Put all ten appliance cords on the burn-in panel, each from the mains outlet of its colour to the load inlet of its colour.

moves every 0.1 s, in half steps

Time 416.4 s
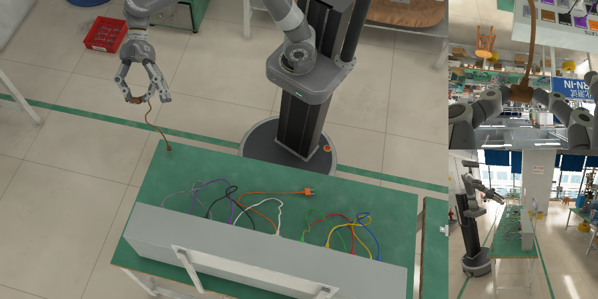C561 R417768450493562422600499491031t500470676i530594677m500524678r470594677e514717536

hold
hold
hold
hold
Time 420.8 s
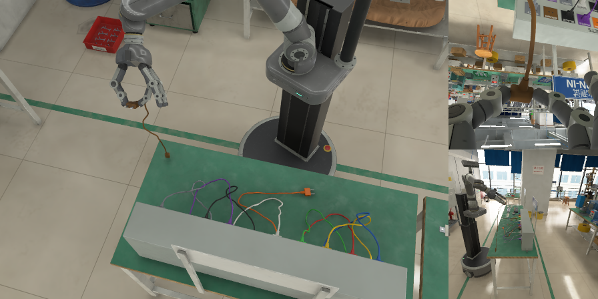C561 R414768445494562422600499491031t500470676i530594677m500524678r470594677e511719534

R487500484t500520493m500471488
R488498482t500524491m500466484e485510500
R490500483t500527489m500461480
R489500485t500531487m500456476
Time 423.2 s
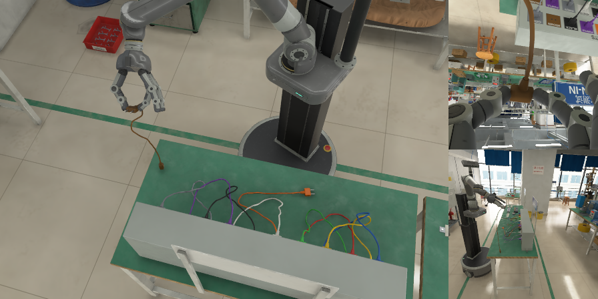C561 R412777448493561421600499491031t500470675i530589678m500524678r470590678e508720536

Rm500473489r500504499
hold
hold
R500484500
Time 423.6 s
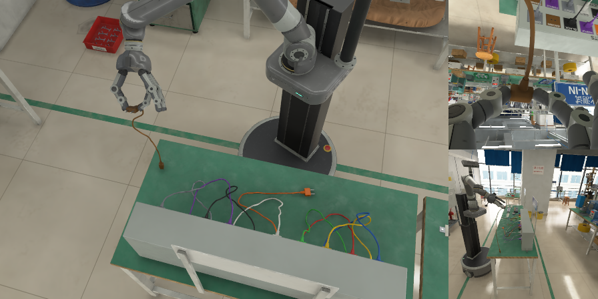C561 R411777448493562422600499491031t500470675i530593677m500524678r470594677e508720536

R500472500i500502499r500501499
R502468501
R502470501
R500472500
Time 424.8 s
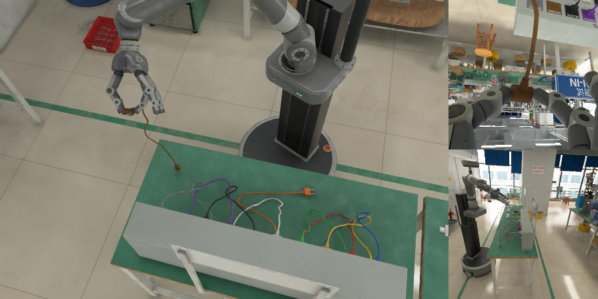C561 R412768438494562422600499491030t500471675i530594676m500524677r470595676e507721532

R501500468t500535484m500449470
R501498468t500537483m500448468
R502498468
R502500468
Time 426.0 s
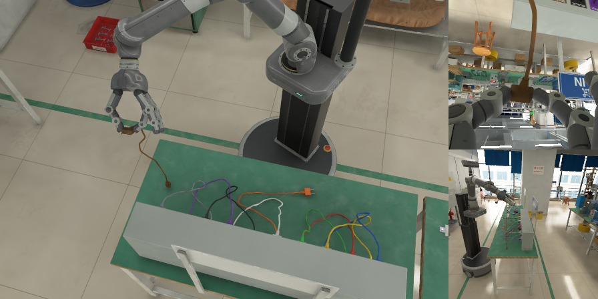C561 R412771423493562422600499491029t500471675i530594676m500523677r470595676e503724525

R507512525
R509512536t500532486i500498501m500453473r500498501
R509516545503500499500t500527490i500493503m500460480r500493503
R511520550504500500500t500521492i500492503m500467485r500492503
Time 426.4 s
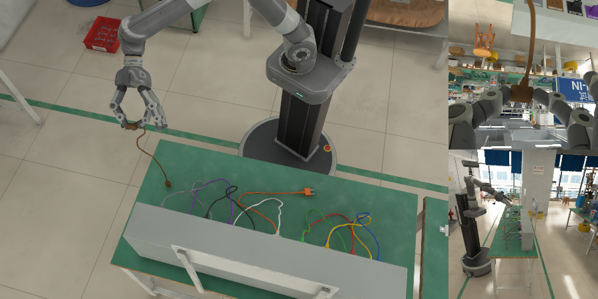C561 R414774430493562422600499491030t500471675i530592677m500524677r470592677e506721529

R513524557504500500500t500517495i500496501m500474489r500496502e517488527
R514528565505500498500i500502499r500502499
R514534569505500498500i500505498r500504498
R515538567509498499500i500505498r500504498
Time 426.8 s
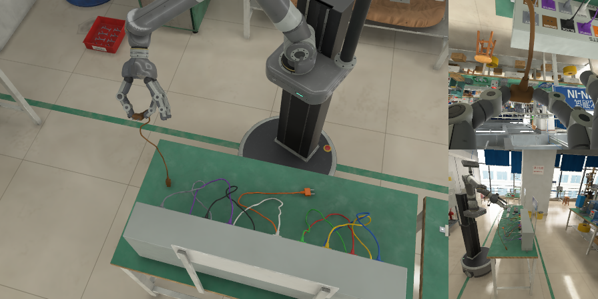C561 R417781444493565424600499490031t500470676i530590678m500524678r470590678e511718534

R517542563512498498500r500503499
R516546559510500498500t500521493i500503499m500468486r500503499
R515552556510500498500i500501500m500469486r500501500
R518556551512500498500t500518494m500474489
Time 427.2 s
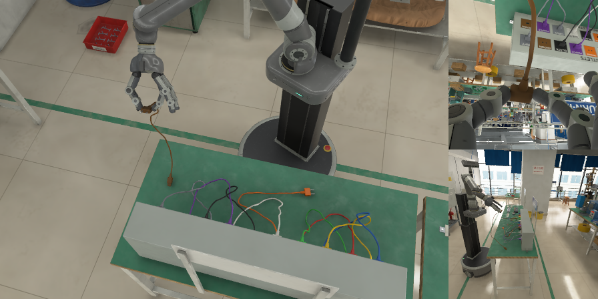C561 R420791458494570429600499491030t500470676i530594677m500523677r470594676e515716537

R518560545513500499500t500521493m500468486
R519558538516500498500t500525490m500463482r500501500
R517554531514500497500t500529488i500501499m500458478
R515550526512500498500t500532486m500454474
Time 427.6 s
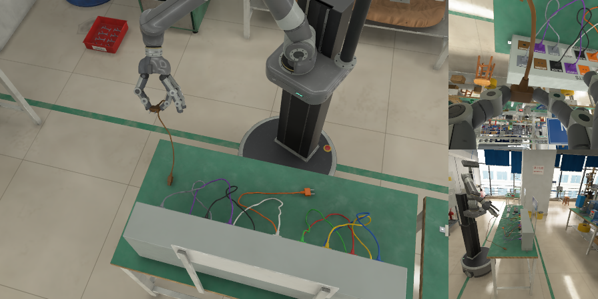C561 R424804467495577436600499490030t500471675i530594677m500523677r470595677e516716537

R513544521509498499500t500527490i500498501m500460480r500497501e498502506
R511534515509500499500t500524491i500498501m500463482
R510526513507500499500
R507514505t500519494m500471488
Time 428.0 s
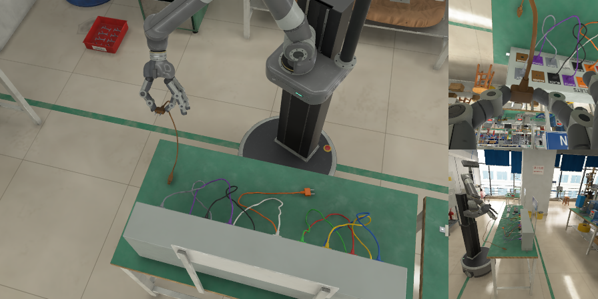C561 R426813471495580440600499491030t500471675i530592677m500524677r470592677e516716537

R502506501503500499500t500517495m500473489
R499500502i500501500r500501499
Rr500502499
Ri500501499
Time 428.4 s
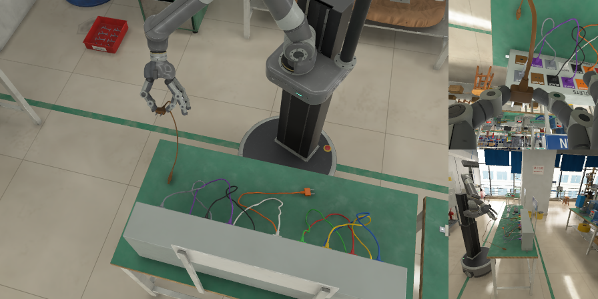C561 R427813471496581441600499491030t500470676i530593677m500524678r470593677e516716537

hold
R501500498
R508516491502500501500
R519540482504500500500
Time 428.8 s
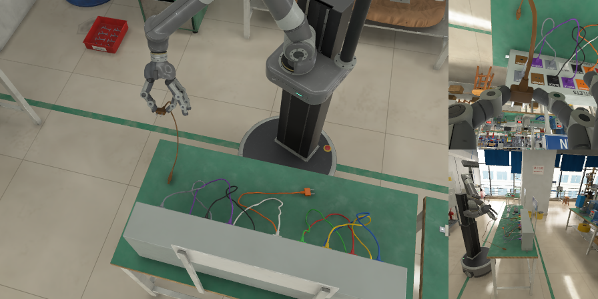C561 R427815470496581442600499491031t500470676i530593676m500524678r470594677e516716537

R528564470507500499500
R535578463510500498500
R538582455512500498500t500520493i500501500m500470487r500501500
R540582452513500499500t500524491m500464483e479512474
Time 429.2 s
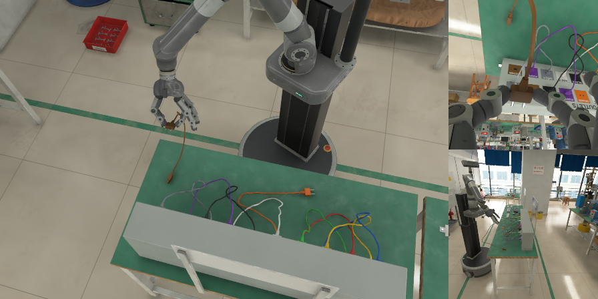C561 R435831463497585447600498491030t500470676i530594676m500524678r470594676e512718532

R539580445512500498500t500528489m500459479
R535576439512502498500t500532487m500455475
R533570432512502498500t500535484m500450470
R534566425512500498500t500537483m500448468
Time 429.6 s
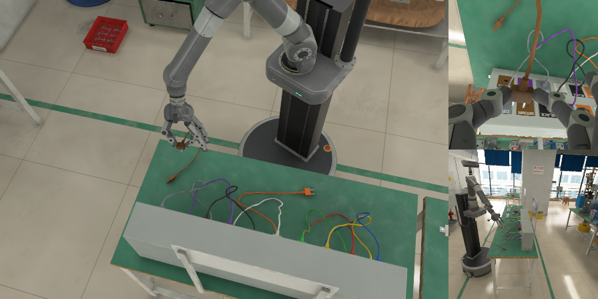C561 R443848449498589455599497490029t500471675i530595676m500523677r470595676e506722523

R530560419511500500500m500448467
R525554415511500500500t500536483
R522550412512500498500
R515550409512500498500
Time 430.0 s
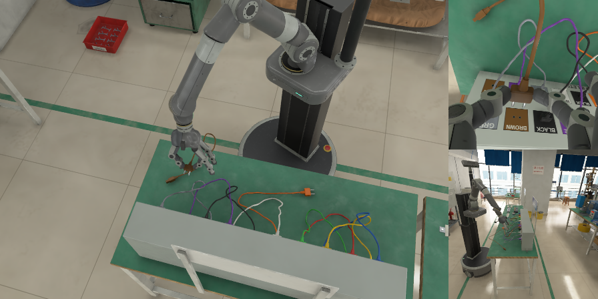C561 R449861431499593463599497490029t500471675i530595676m500523677r470595676e502729505

R505546411511500500500
R497542414509500499500e508550404
R494532428507500499500e516548411
R492522442506500500500t500533485i500499500m500451471r500499500e516540431
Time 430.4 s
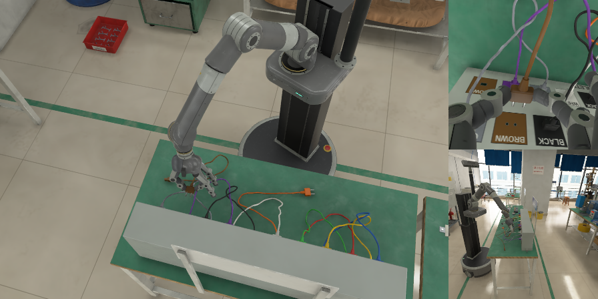C561 R449871413501595470599496491029t500471675i530595676m500524677r470595676e503741485

R493510466t500529488i500498501m500455476r500498501e510524461
Rt500524491i500494502m500462482r500495502
R499500502t500519494m500470487r500494502
Rt500516495i500498501m500473489r500498501
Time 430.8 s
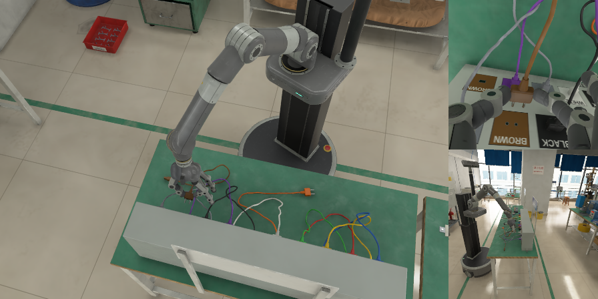C561 R448872408500596471599497490030t500471675i530590678m500524678r470590678e505744480

Ri500502500r500502499
Ri500504499r500504499
hold
hold
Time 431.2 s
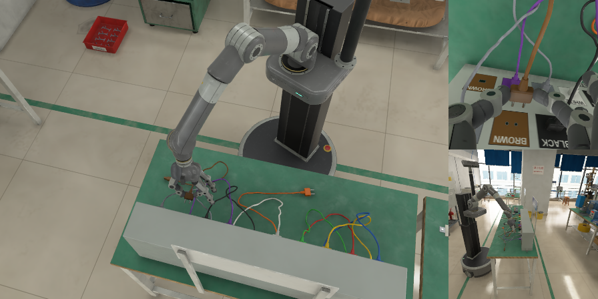C561 R448872408500596471599497490030t500470676i530592677m500524678r470593677e505744480

hold
R494500484i500502499r500501499e503512482
R487500469503498499500e506526466
R485502454503496499500e502536464
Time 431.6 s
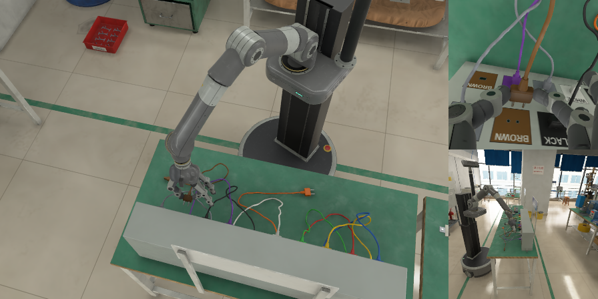C561 R447872405501596471600497491030t500470676i530594677m500524678r470594677e505746476

R485502453503496499500e495538470
R487500460
R488498467500498500500
R492500473
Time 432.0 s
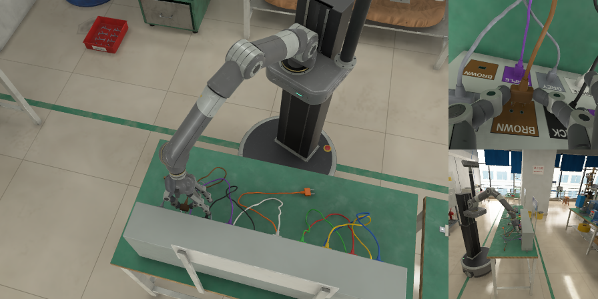C561 R444872396502596473600496493030t500470676i530594676m500524678r470594676e504754471

R494500478
R496498483
R497500488
R495500487
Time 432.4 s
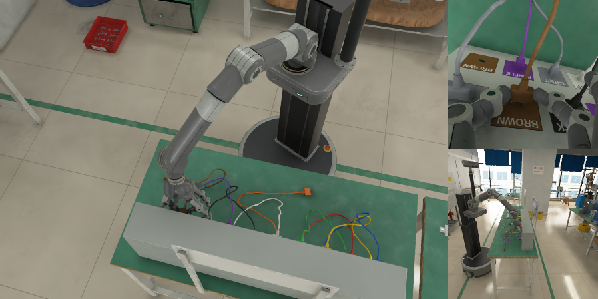C561 R443873392502596473600496494030t500470676i530594676m500524678r470594676e504757469

R494498484t500520493m500471488
R493498480t500524491m500465484
R493500480t500527489m500460480
R495500485t500530487m500455476
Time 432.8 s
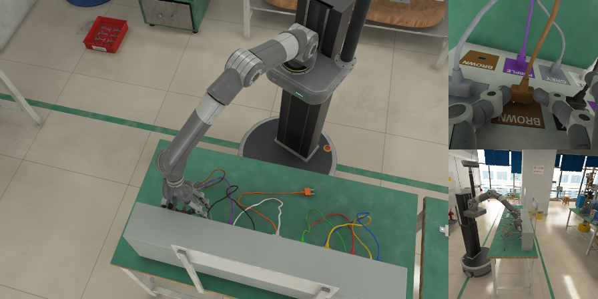C561 R442873390503596474600496494030t500471675i530595676m500524677r470594676e504759468

Rt500533485m500451472
Rt500536483m500447467
hold
hold
R498498495
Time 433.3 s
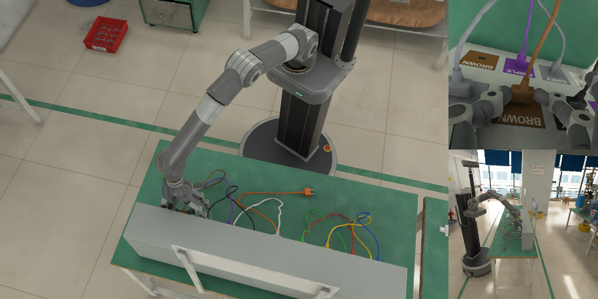C561 R442873390503596473600495494029t500472675i530595676m500524677r470594676e503760468

R500498500m500447468
Rt500527489i500507496m500459479r500508496
R500498500t500510497i500517491m500484494r500520489
Rt500498501i500523487m500503500r500520488
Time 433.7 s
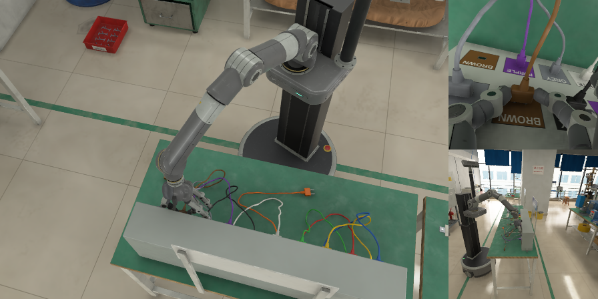C561 R442873390502596473600496494031t500471675i530606671m500525678r470608670e504759468

Rt500497501i500522485m500505500r500516489
Rt500497501i500514489m500505501r500514489
R502500501m500504500
R502504512494506493500m500501500
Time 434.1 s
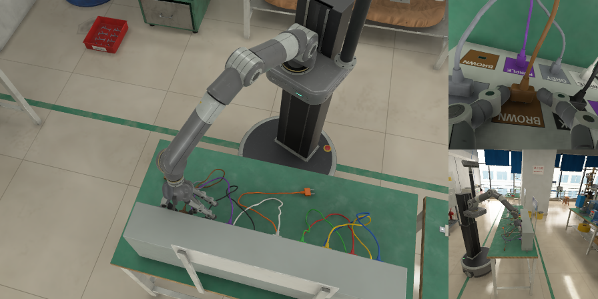C561 R443872390503596472600495493040t500468676i530624658m500531678r470624658e504758468

R504506521487510486500
R505508530483512484500
R506506526484512487500m500499500
R505502515491506492500
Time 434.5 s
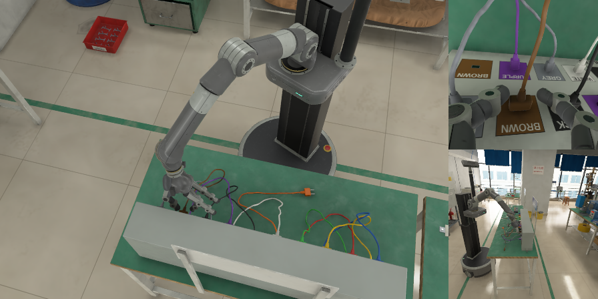C561 R444874395509592461598484485039t500468676i530624657m500530678r470625657e499755475

hold
hold
R500502500t500505500m500496500
Rt500506500m500495500
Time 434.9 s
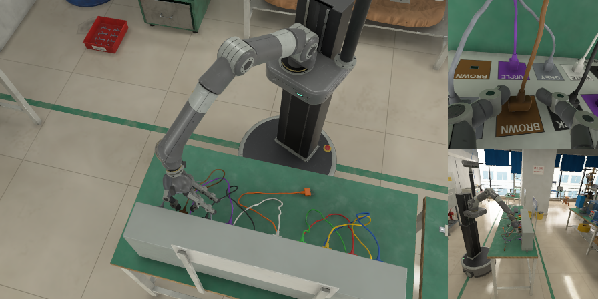C561 R444874395510591461598483486035t500470676i530624657m500528678r470625657e498755476

Rt500506500
Rt500506500m500495500
Rt500506500m500495500
Rt500506500m500495500
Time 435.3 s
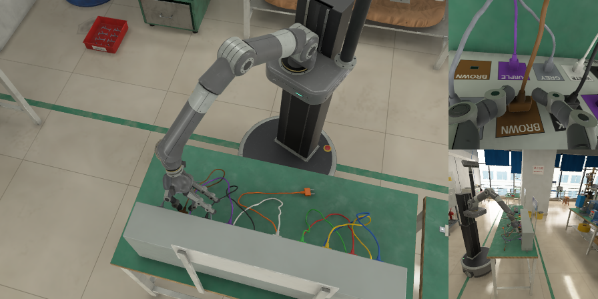C561 R444874395510591461598483486022t500476676i530624657m500522678r470625657e498755476

Rt500506500m500495500
Rt500506500m500495500
Rt500506499m500495500
Rt500506499m500495500
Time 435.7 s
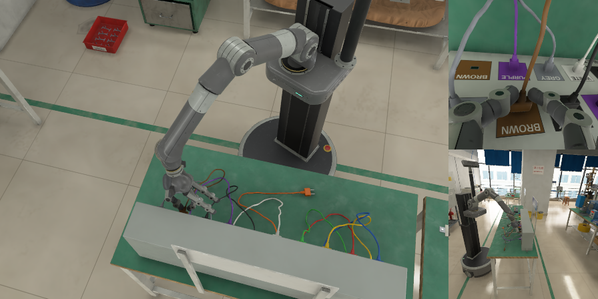C561 R444874395510591461597483486011t500482676i530624657m500516678r470625657e498755476

Rt500501499m500495500
R501500498m500495500
Rt500508497i500499501m500490496r500499501
Rt500522490i500495505m500471484r500494505
Rt500534481i500493506m500455468r500493506
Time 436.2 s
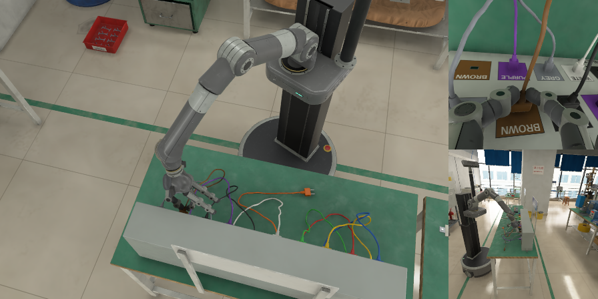C561 R444874395510591461597483486005t500484675i530623658m500512678r470623658e498755476

Rt500536478i500492507m500451463r500492506
Rt500535479i500492506m500451464r500492506
Ri500494505r500492506
Ri500495504r500492505
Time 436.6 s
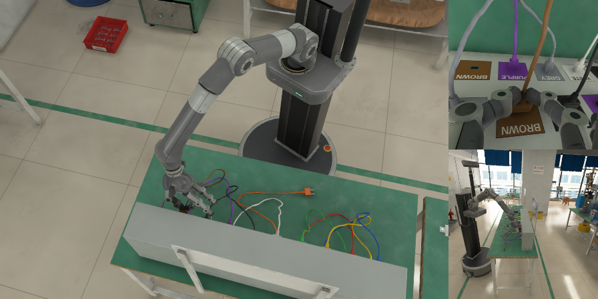C561 R444874395510591461597483486004t500485675i530613667m500512677r470613666e498755476

R499498497i500495503r500492505
R500498496i500497502r500492505
R500500489i500498501r500492505
R501500483i500496502r500492504
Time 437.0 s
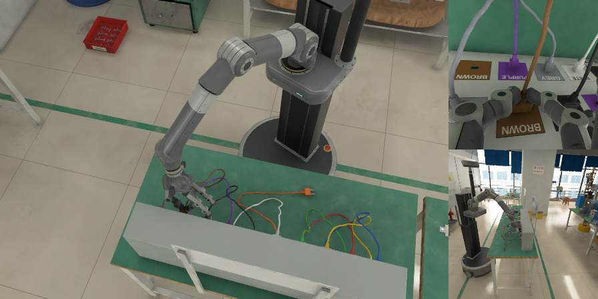C561 R444874395510592461597483485004t500485675i530608670m500512677r470603672e498756476

R499498476
R500498470i500496502r500495502
R502498464i500495502r500496502
R503496458e499512493
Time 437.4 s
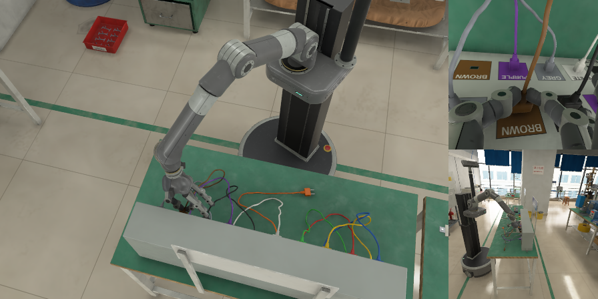C561 R443874394510592462597483485004t500486674i530602673m500512677r470596675e498757475

Rt500534480i500495502
R506498466496500500500i500495502
hold
hold
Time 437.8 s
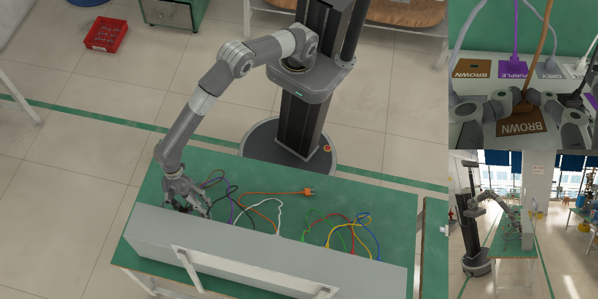C561 R443874393510592462597483485004t500486674i530596676m500512677r470594676e497758475

R503498484
R501498498m500451465
R502498501t500525487i500507497m500462476r500508496
R500498500t500508497i500517491m500485493r500519489
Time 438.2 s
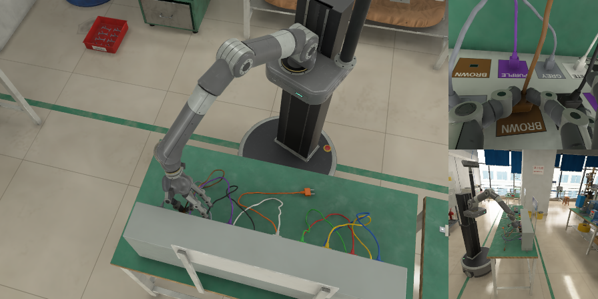C561 R443874394510591461597483485004t500485675i530599674m500512677r470599674e497756476

Rt500496501i500522487m500504500r500522486
R500498500t500494501m500506501r500519487
Rt500494501i500514489m500506501r500512491
R498496504t500492501m500506501r500508494
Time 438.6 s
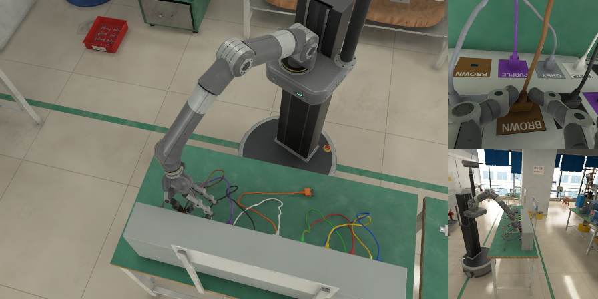C561 R443874394510591460597483486015t500480676i530621660m500518678r470621660e497756476

R502482520t500484500m500512500
R504466541500504500500t500483500m500514500r500502498
R499464565497528503500t500489500
R491478583495552507500t500502500m500499500
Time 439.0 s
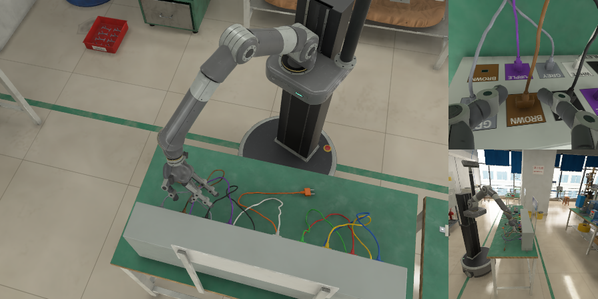C561 R442868405503591458595484472044t500465676i530624657m500532678r470624657e500747482

R483502593496564509500m500496500
R476520592498566510500
R471532590500566511500
R469532589499566513500
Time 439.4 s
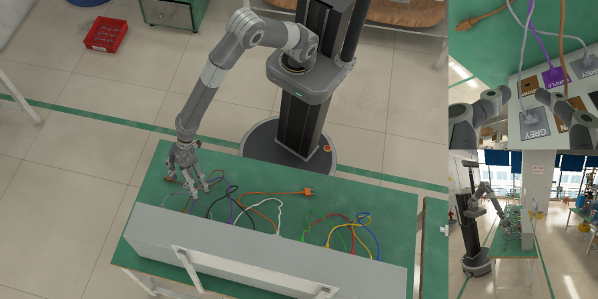C561 R436872425474589461570489429034t500470676i530625657m500527678r470624657e506736488

R471532588501564513500
R472536586503564512500
R474546578504564510500e501520472
R477560570504564510500e503538447
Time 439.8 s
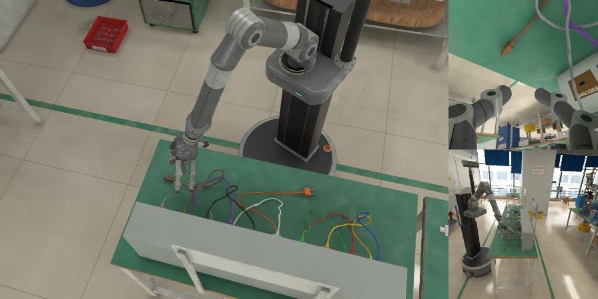C561 R429881444453586481528495404033t500471676i530625657m500527678r470624657e505737488

R488576554506558511500e496556433
R498590536507550509500e488572432
R499596513505530504500e476580444
R497592492e468576463
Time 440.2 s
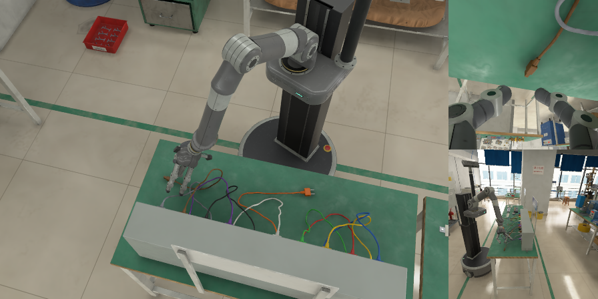C561 R428900451446584500498499400033t500471676i530625657m500527678r470624657e502751476

R495574485e473562476
R495552485
R499526487
Ri500498502
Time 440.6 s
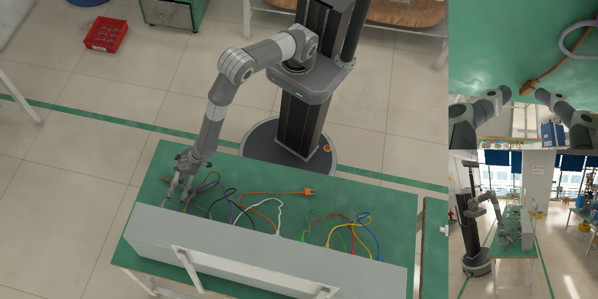C561 R427909448446584499498498400033t500471676i530627655m500527678r470624657e498761472

Ri500497503
Ri500496503
Ri500496504
Ri500496503
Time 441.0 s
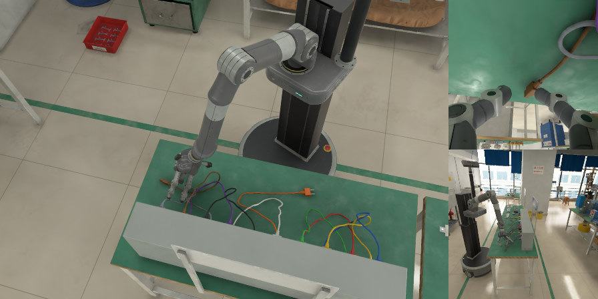C561 R427909448446584499499498400033t500471676i530626656m500527678r470624657e497761472

hold
Ri500497502
Ri500500499
Ri500501499
R494504504502502501500t500502499i500504496m500497499
